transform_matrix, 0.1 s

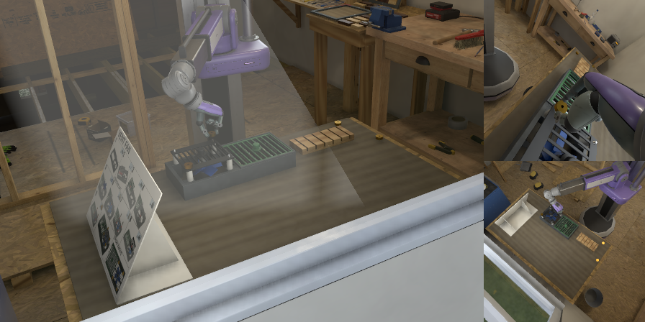R 630 -163 137, 0 0 -100, -26 97 0, 4, tips 15 29 122, 15 65 122, 7 32 70, -8 29 65, -17 31 57. Base. Camera 2174 -436 870, -85 20 -48, 27 96 -7
matrix: -0.966 -0.259 0.002 0.630 -0.259 0.966 -0.001 -0.163 -0.002 -0.002 -1.000 0.137; gripper: 0.004; thumb: 0.015 0.029 0.122; index: 0.015 0.065 0.122; middle: 0.007 0.032 0.070; ring: -0.008 0.029 0.065; little: -0.017 0.031 0.057
base: 0.000 0.000 0.000

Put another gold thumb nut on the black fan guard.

matrix: -0.966 -0.259 -0.005 0.630 -0.259 0.966 -0.008 -0.164 0.006 -0.006 -1.000 0.136; gripper: 0.000; thumb: 0.016 0.041 0.118; index: 0.017 0.053 0.119; middle: 0.007 0.032 0.071; ring: -0.008 0.029 0.064; little: -0.016 0.031 0.058
